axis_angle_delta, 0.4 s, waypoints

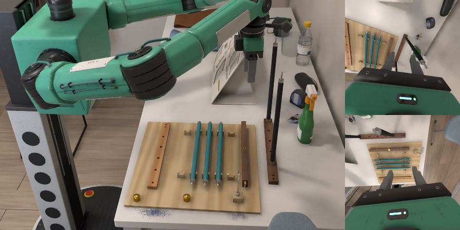R 638 -141 1156, 0 0 -100, 14 -99 0, 55. L 665 177 1108, 14 0 -99, 97 18 14, 44. Base. Camera 580 -1228 1757, -13 81 -57, 99 12 -5

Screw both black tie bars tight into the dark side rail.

right position: 8.1 7.3 -0.1; rotation: -0.01 -0.13 0.99 2.8
left position: 5.3 0.0 3.5; rotation: -0.08 0.43 0.90 17.8; gripper: 4.4
base: 0.0 0.0 0.0
